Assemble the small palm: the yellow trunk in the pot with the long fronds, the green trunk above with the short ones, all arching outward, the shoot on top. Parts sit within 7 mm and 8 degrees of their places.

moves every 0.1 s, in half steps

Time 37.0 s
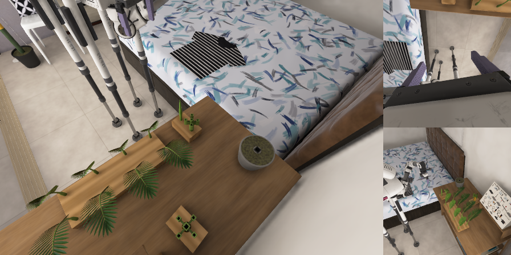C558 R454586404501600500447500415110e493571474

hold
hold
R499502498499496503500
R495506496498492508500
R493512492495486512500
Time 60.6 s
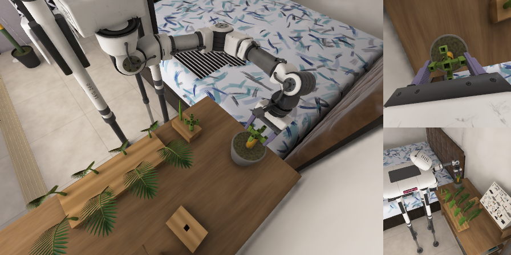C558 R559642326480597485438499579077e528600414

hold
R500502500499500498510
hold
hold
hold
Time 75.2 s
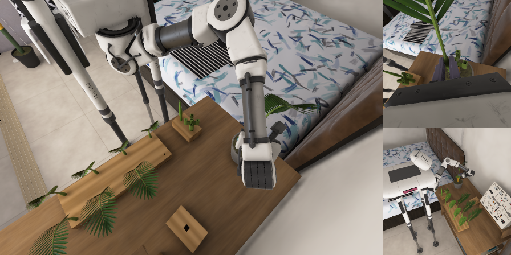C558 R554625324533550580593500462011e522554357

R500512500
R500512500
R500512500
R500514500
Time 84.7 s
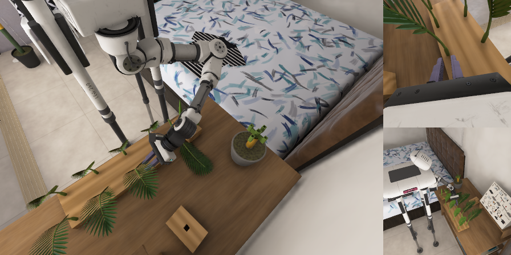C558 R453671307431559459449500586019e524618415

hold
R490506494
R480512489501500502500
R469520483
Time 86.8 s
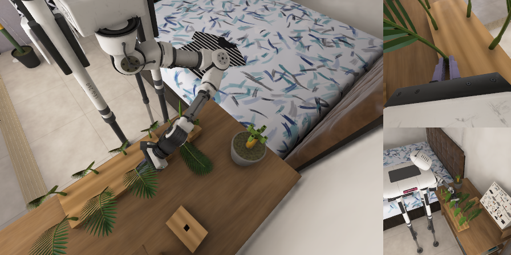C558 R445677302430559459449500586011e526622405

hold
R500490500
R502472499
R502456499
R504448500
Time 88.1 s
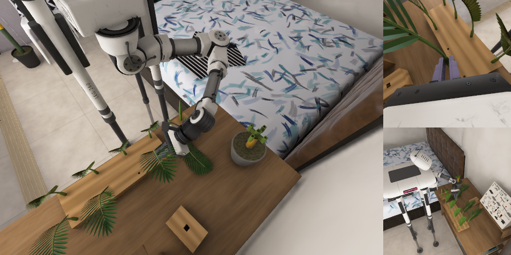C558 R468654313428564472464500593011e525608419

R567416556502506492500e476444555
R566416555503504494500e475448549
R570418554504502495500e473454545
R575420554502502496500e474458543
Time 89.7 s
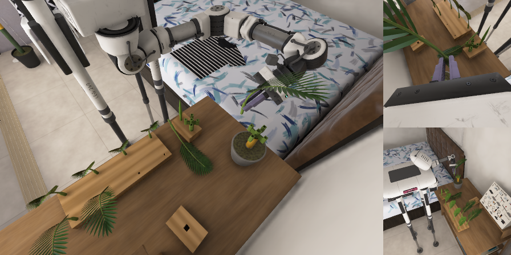C558 R544614336430565472463500593011e525589420

R606536448498486508500e541518407
R599540443498486508500e536522401
R580538447497488506500e530522407
R558532456498490504500e522518425
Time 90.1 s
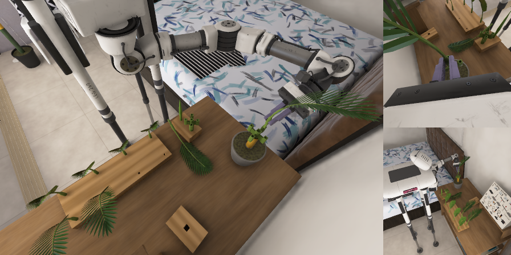C558 R563620326428560464455500589011e532593401

R532520472
R514510488
hold
hold
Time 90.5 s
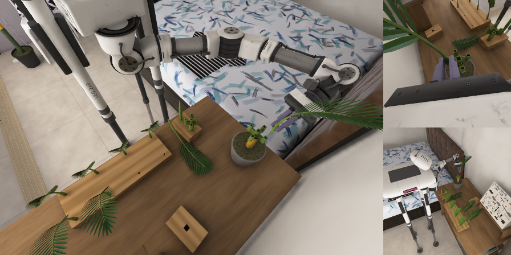C558 R567623322429560462453500588011e533594395

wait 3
R499502498
R495502496501500502500
R492502493
R489502493
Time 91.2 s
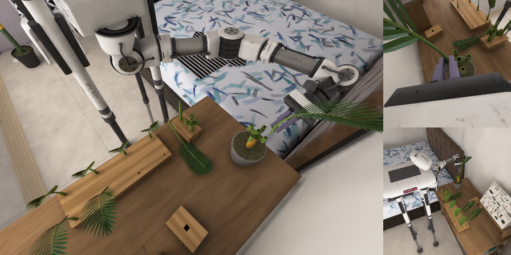C558 R566623321429559463453499588011e533594395

R490502494502500499500
R490502494
R490502494
R490504494
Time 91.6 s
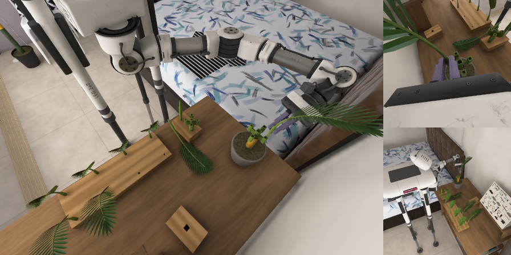C558 R564624320429560463453499588011e533594397

R494506497
R498510497500502500500
R500512500
R500512500
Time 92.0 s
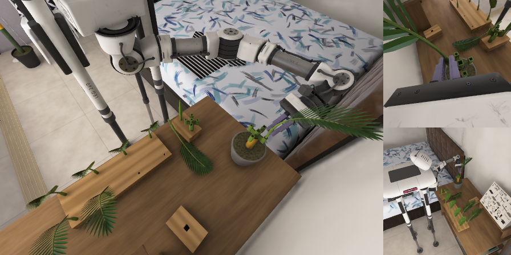C558 R563625320429560464454499589011e533595397

R500512500
R500512500
R500514500e498500504
R500514500
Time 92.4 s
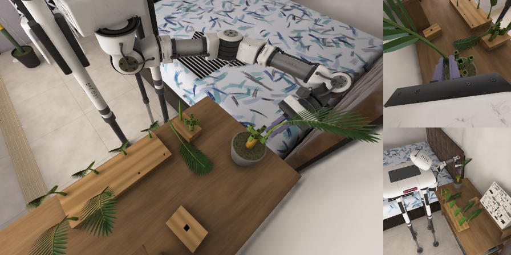C558 R563628320429560464454499589011e533596397

R500512500
R500512500
R500512500
R500512500
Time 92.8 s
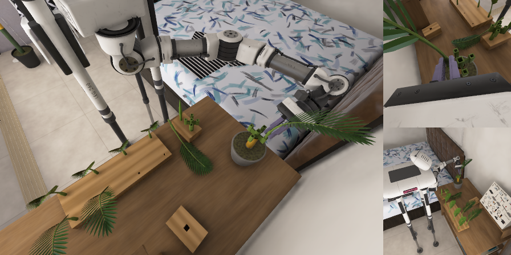C558 R563630320429560464454499589011e533597397

R500512500
R500512500
R500508500
hold
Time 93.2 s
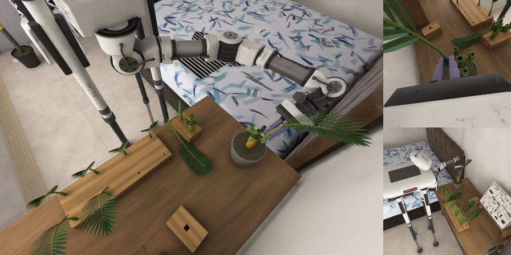C558 R563632320429560464454499589011e533599397

hold
R500500500
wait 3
R500500500500500500510
R500500500500500500508
hold
hold
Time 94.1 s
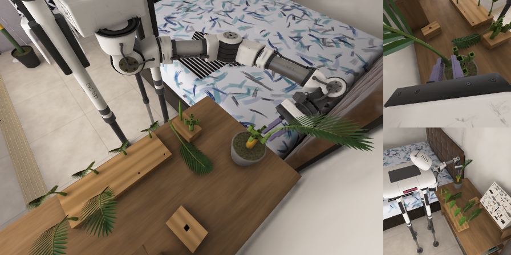C558 R563632320429560464454499589019e533599397

R503500501
R512492505
R523482512
R531474517
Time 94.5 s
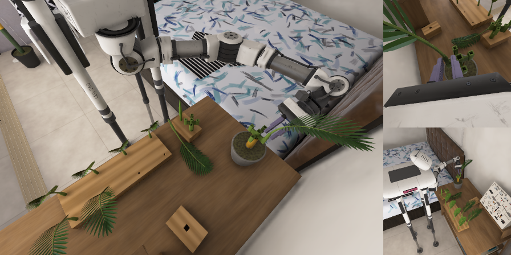C558 R565631320429560464454499589019e533598395

R533472518
R522482510
hold
R500500500
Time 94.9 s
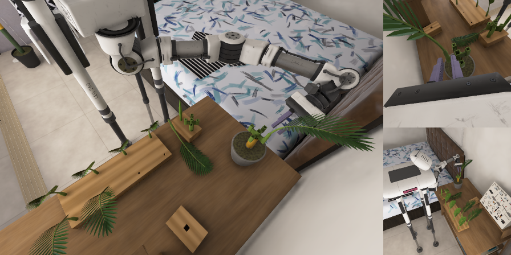C558 R570627323429560464454499589019e534596392

hold
hold
B499501503
B496505514
B490511531
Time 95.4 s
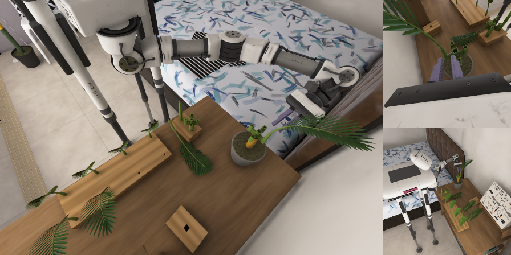C558 R571627325429560463453498588019e535596394

B484517549
B480521561
R500498504 B478523568
B477523570
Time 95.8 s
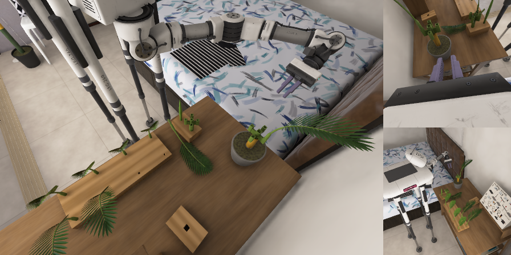C558 R587627369437560451438498578019e539596425

B478521566
B481518557
B487514542
B493509525
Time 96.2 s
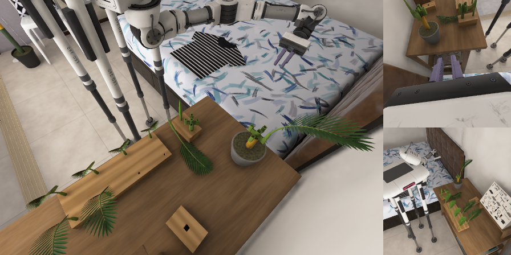C558 R594627407445560442427499568019e537596457

hold
hold
hold
hold
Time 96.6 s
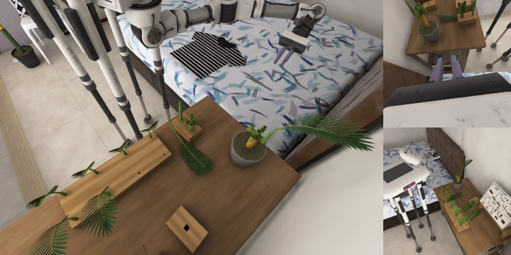C558 R594627407445560442426498568019e537596460

hold
R484504493502506499540
R467508482502512496540
R440516468505520493540
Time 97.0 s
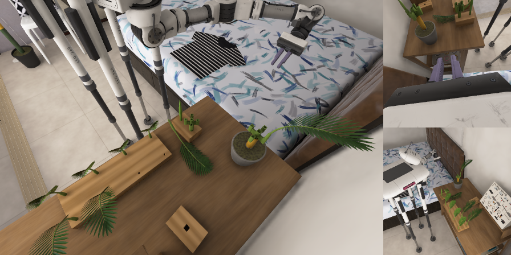C558 R590628406443562445430499571019e536596462

R422522460508528491540e477500536
R406526452511534487540
R402526450511534487540
R402524446510534485540e486496520
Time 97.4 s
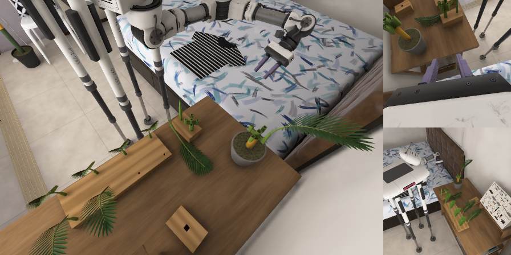C558 R574632398439569461445499584044e532597468

R402526446509534483536
R404526445508532482500e497490506
R405526446507530480500e499492503
R406526445507528480500e504490495
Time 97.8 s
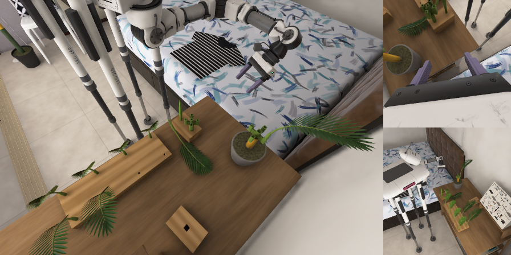C558 R552638386443580481467500595080e531595470

R405526444506528478500e509494488
R406524441506526478500e514492480
R408522440504524479500e520490470
R409520442504522479500e524486461
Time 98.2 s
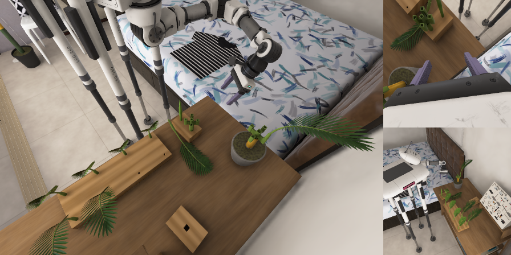C558 R534643374453588493485500599080e534593466

R409520442501520478500e525484458
R408520440501518478500e528482449
R410516439500518479500e532478431
R411514441501516481500
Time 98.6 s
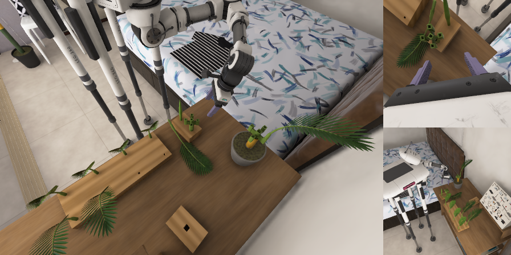C558 R515647362467594499498500600080e540590455

R417512444501514481500
R436508456499510487500
R457506469499506491500
R478504485
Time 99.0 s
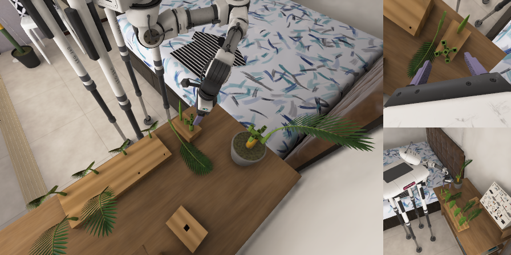C558 R503648354475597501504500600080e545587441

hold
hold
hold
R497514502e499498498
